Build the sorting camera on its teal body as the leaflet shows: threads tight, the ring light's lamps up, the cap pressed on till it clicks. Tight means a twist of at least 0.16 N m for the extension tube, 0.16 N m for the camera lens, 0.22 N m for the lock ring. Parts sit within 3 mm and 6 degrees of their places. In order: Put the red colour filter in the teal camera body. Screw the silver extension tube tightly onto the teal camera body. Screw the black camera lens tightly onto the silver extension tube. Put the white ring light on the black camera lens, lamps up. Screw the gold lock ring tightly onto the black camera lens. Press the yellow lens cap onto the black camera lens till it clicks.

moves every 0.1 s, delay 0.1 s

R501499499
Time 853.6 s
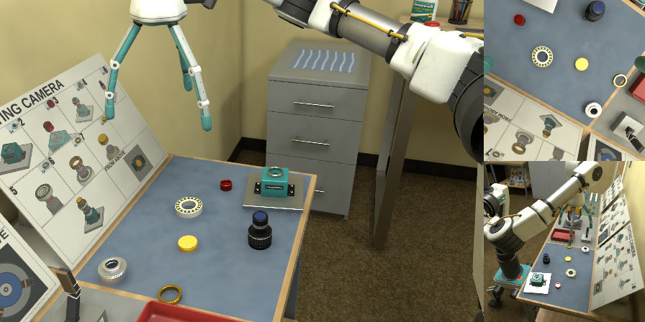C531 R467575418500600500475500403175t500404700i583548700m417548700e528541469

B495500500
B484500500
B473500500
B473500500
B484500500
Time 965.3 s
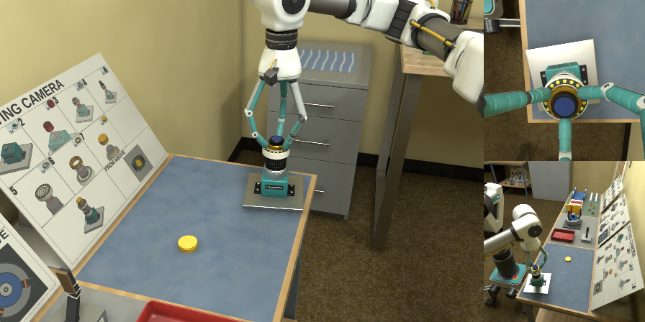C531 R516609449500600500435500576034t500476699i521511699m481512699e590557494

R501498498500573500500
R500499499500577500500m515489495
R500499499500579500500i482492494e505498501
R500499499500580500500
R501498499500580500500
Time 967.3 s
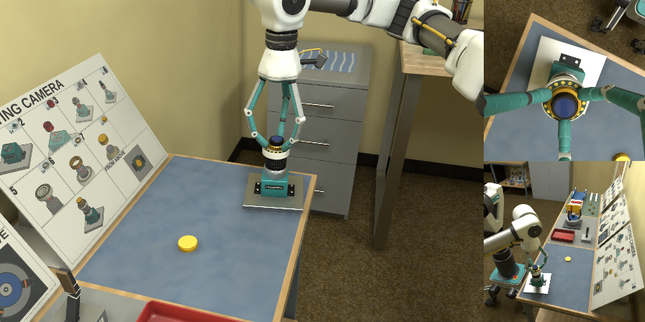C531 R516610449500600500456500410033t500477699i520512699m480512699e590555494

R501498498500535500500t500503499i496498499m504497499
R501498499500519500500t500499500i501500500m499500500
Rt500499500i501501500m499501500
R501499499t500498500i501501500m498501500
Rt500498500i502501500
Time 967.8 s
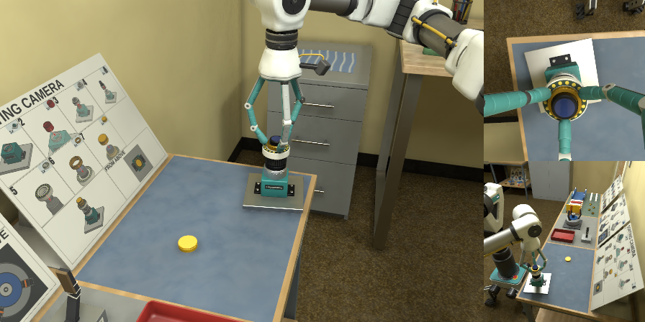C531 R516609449500600500424500435037t500475699i522513699m478513699e590554494

Rt500496500i503502500m497501500
hold
Rt500497500i502501500m497501500
Rt500498501i502500500
hold
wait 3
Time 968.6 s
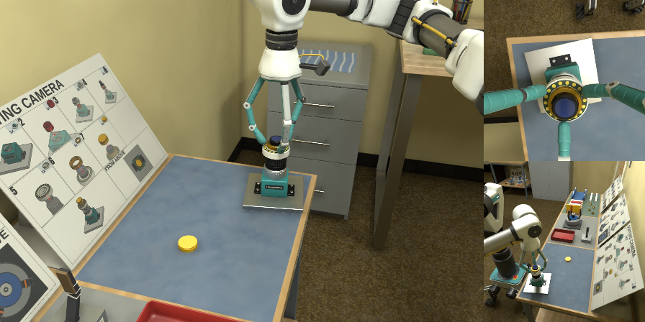C531 R516609449500600500424500435047t500470700i526515699m474515699e590554494

R501498498
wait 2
R500498498500486500500
R500498498500471500500
R500498498500451500500
R501498499500437500500e502499500
R501498499500427501500
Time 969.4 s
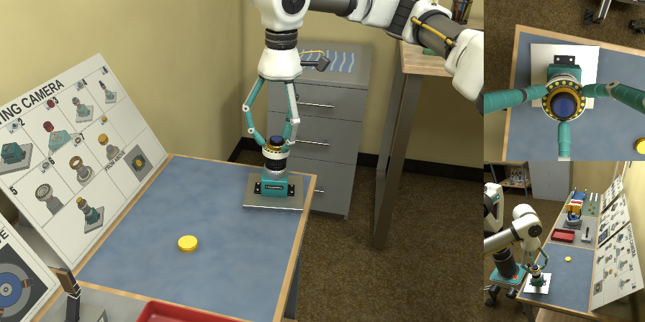C531 R516609449500600500450500413047t500470700i526515699m474515699e590554494

R501498499500423501500
R501499498500421501500
R501499499501421501500
R500499499501421500500e502502501
R500498499501421501500
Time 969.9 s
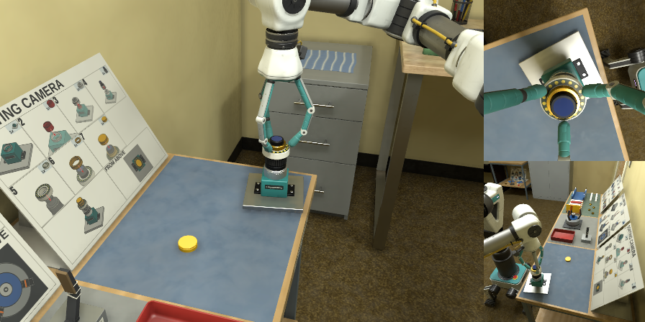C531 R516609449500600499552500414047t500470700i526515699m474515699e590555494

R501499498501421500500
R501498498500421500500
R501499498500421500500e504501501
R501499499500421500500
R501499499500421501500
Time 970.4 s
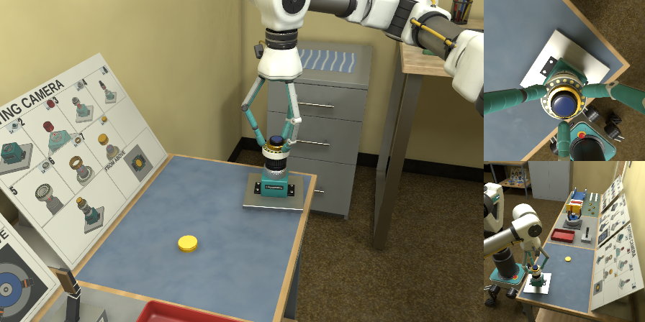C531 R516609449500600499600500507047t500470700i526515699m474515699e590555494

R501499499500421501500
R500499499500421501500
R500499499501421501500e502500500
R501498498501421501500
R501498498501421500500
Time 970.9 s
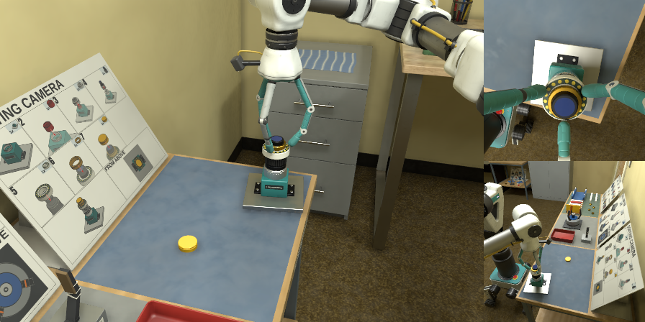C531 R516609449500600499539501592047t500470700i526515699m474515699e590556494

R501498498500421500500
R500499499500423500500t500503500i498499500m502499500
R500499499500432500500t500505500i496498500m504498500
R501499499500445500500t500505500m504498500e504500501
R501499499500464500500t500505500i496498500m504498500
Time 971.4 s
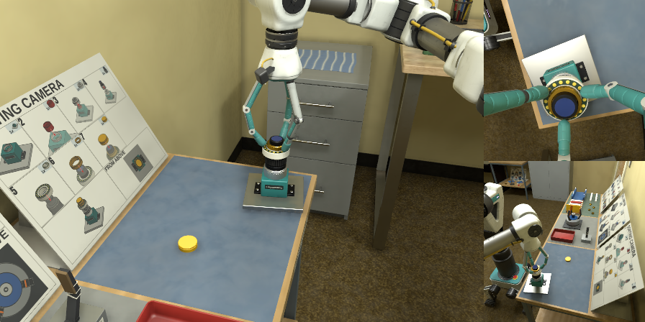C531 R516609449500600499441500580041t500474700i524513699m476513699e590557494

Rt500505500i496498500m504498500
Rt500501500m501500500
R501498499500500500500t500505498i495496498m506497498
R501499499500513500500t500510497i489492496m513493496
R501499499500528500500t500515495i483489494m519490494
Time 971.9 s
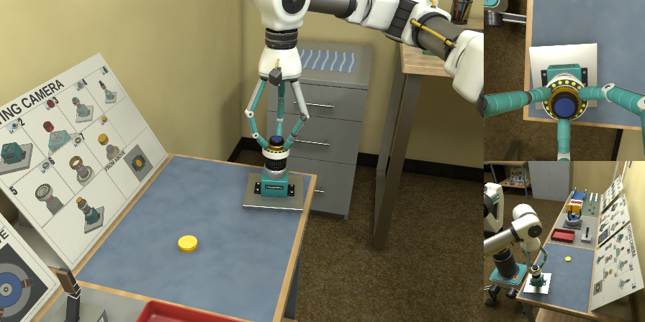C531 R516609449500600499424500565036t500476699i521513699m478512699e590556494

R501498498500548500500
R500498498500563500500i482491494m515490494
R500498498500573500500i482492494e502498500
R500498499500577500500m515489494
R501498499500579500500
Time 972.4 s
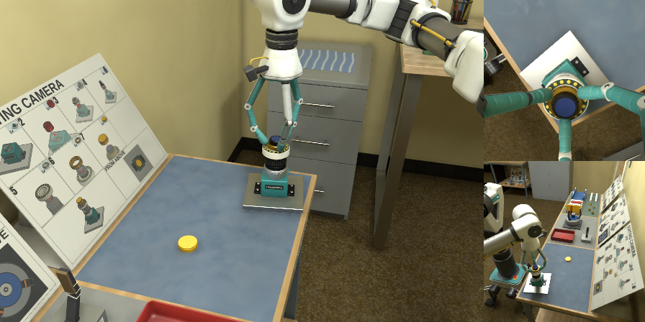C531 R516609449500600499487501599034t500478699i521512699m480512699e590556494

R501498499500579500500
R501498499500579499500
R501498499500579499500e501499500
R501498499500580499500
R501498499500580500500m515489495
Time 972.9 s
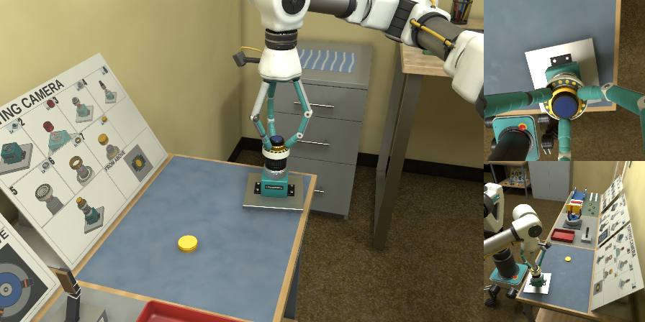C531 R516609449500600499582500557034t500477699i521511699m480512699e590556494

R501498499500579500500e503497500
R502498498500579500500
R502498498500579500500t500513497i482493495
R502498498500579500500
R501498498500579500500
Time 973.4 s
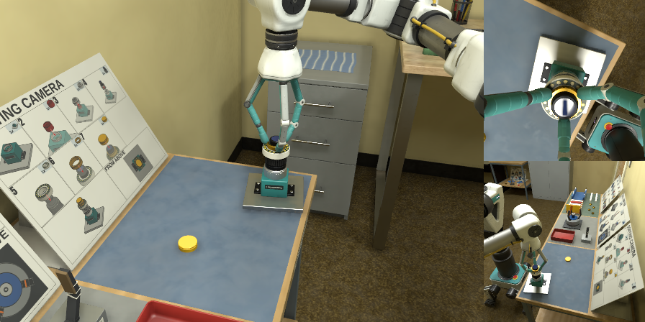C531 R516609449500600500588500453034t500477699i521511699m480511699e590555494

R501498498500579500500e504499501
R501499498499579500500
R501498498499579500500
R501499498499579500500
R501498498500578499500
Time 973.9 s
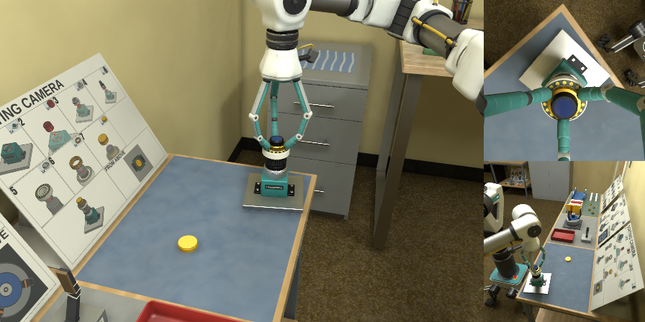C531 R516609449499600500498500400034t500477699i520512699m479511699e591554494

R501498498500569499500e501498500
R500498498500556500500t500510497i488494496m513492496
R500498498500536500500t500503499i496498499m504497499
Rt500499500i501500500m499500500
Rt500499500i501501500m499501500
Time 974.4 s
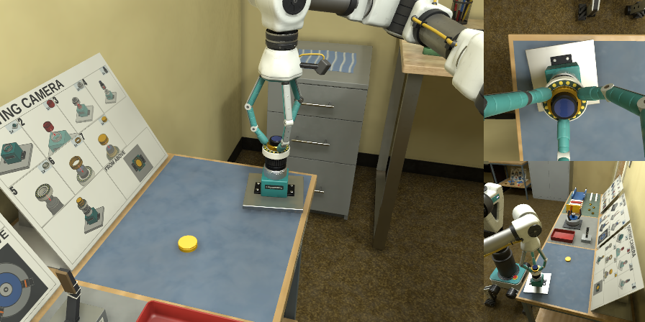C531 R516609449500600500426500432035t500476699i521512699m478511699e590554494

Rt500498500i501501500m499501500
Rt500498500i502501500m498501500
R501499499t500496500i504502500m497502500
Rt500496500m497502500
R501499499m498502500
Ri501501500
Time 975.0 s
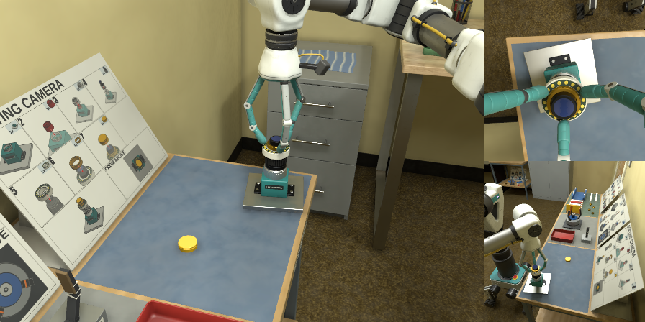C531 R516609449500600500424500435045t500471699i525514699m474514700e590554494

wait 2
R501499499500487500500
R501499499500471500500i501500500
R501499499500451500500
R501499498500436501500
R501499498500427501500e503500500
